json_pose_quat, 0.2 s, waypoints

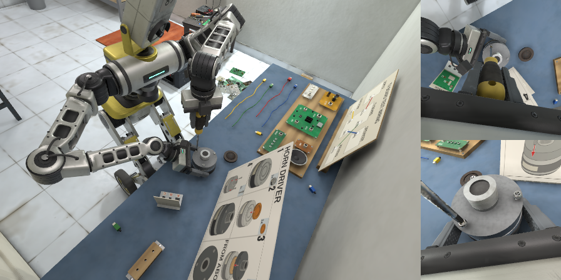R 440 -51 804, 57 66 -50, 76 -65 0, 92. L 403 -57 996, 0 0 -100, 50 87 -1, 32. Base. Camera 749 -440 1538, -39 51 -77, 71 69 10
{"right": {"position": [0.440, -0.051, 0.804], "rotation": [0.208, -0.787, -0.360, -0.456], "gripper": 0.092}, "left": {"position": [0.403, -0.057, 0.996], "rotation": [0.000, -0.259, -0.966, 0.003], "gripper": 0.032}, "base": [0.000, 0.000, 0.000]}

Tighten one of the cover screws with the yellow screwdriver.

{"right": {"rotation": [0.208, -0.787, -0.361, -0.456], "gripper": 0.088}, "left": {"position": [0.404, -0.055, 0.996], "rotation": [0.000, -0.001, -1.000, 0.003], "gripper": 0.018}}
